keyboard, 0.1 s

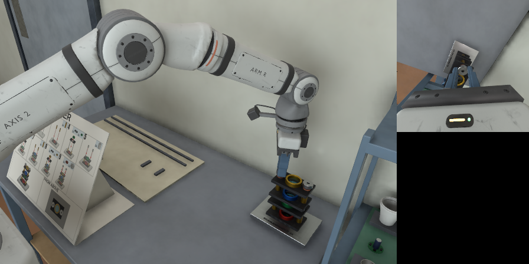R 214 465 611, -1 100 0, 21 1 98, 22. Base. Camera 629, 0 51 86, 100 0 0

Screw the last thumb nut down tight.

> f1 e11 x22
